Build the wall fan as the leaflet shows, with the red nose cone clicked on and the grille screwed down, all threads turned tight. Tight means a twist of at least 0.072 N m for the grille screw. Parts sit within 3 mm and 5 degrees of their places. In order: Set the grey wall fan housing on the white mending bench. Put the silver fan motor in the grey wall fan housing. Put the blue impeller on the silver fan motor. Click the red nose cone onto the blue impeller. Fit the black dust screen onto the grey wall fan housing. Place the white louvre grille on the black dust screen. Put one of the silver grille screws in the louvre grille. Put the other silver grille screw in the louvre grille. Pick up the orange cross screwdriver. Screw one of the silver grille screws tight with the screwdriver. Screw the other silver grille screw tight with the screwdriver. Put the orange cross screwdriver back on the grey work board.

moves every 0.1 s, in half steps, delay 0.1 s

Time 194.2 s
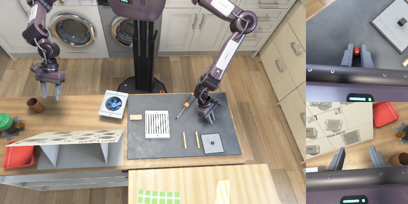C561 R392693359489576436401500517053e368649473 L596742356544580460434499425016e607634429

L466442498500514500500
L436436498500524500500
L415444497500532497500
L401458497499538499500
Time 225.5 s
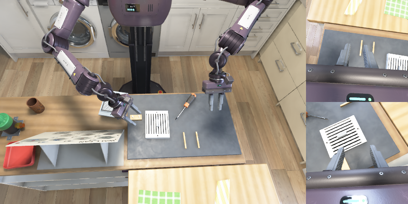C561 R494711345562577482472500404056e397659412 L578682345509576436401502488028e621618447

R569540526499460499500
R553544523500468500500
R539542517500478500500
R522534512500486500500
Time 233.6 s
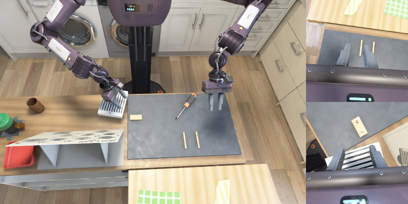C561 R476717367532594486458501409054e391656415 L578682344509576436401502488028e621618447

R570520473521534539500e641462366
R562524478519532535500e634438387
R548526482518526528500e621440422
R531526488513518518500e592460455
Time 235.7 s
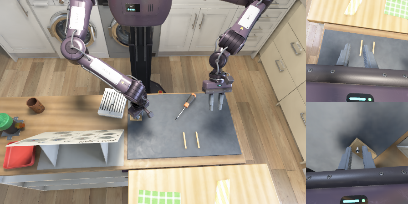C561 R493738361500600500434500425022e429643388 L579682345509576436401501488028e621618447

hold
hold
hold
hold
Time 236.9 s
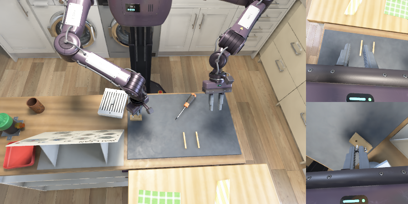C561 R491724361500600500434500425008e425632385 L579682345509576436401501488028e621618447

R449442499e459434494
R429448499e446430501
R412458500e434438512
R404466500e428456520
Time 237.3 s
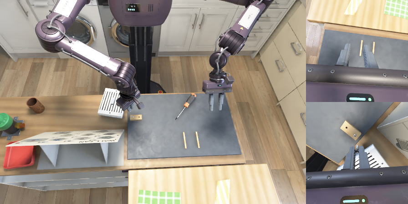C561 R479714360500600500434500425008e416621385 L579682345509576436401501488028e621618447

R402472498
R412490497
R431512498500498500500
R453528500
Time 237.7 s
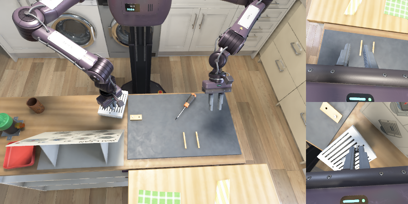C561 R459711359501600500434501425008e400614391 L578682345509576436401502488028e621618447

R477530501
R494522500
R500510503
hold
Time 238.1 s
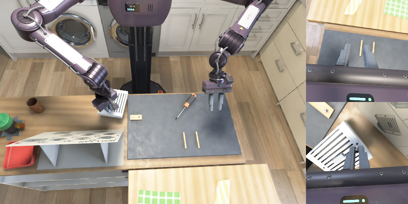C561 R455716359500600500434500425008e396617393 L579682344509576436401501488028e621618447

R497498503
hold
hold
R497510503
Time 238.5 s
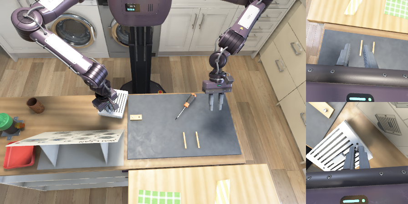C561 R455716359500600500434500425008e396616393 L578682345509576436401501488028e621618447

R497520503
R497520503
R497518500
R499518501
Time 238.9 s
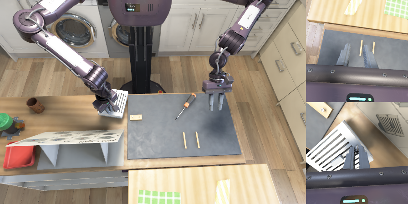C561 R454721359500600500434500425008e397619393 L579682345509576436401501488028e621618447

R500516503
R499516501
R497514503
R497508503
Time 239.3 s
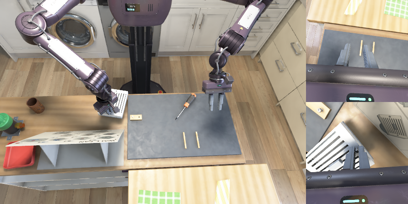C561 R455724359500600500434500425008e398620392 L579682345509576436401501488028e621618447

hold
hold
R500498503
R500498503500500500514
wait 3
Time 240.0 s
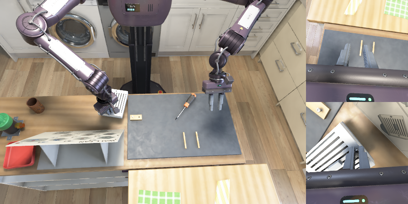C561 R455725359500600501434501425008e398621392 L578682345509576436401501488028e621618447

hold
hold
R499496501
R499482501
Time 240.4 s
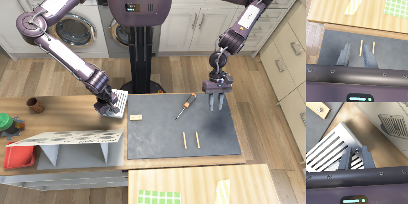C561 R455725359500600500434501425022e398621392 L579682345509576436401501488028e621618447

R501466501
R516464504500496500500
R537472505500490500500
R560490504499484501500
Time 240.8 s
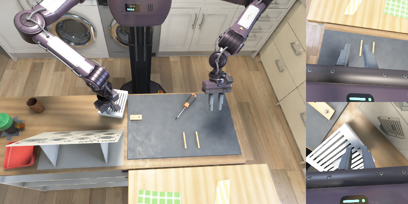C561 R459718359501600500437501422022e399618391 L578682345509576436401502488028e621618447

R576508504499480501500
R581518505500480500500
R578522505500480500500
R564524505500484500500
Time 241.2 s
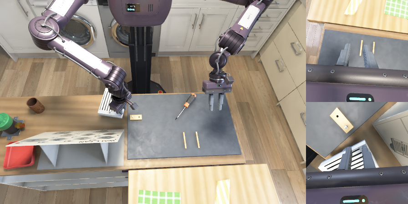C561 R474721359500600500448500415022e410620386 L579682345509576436401501488028e621618447

R544526506499488499500
R524524504499492499500e534508493
R511520503
R504510501
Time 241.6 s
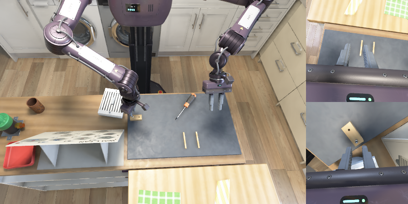C561 R484727360500600500455500411022e422623384 L579682345509576436401501488028e621619447

hold
hold
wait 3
R496500502
hold
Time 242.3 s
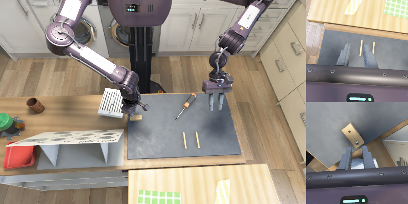C561 R484728360500600500455500411022e422624384 L579682345509576436401501488028e621619447

hold
R497498503
hold
R497500503
R497512503
R497526503
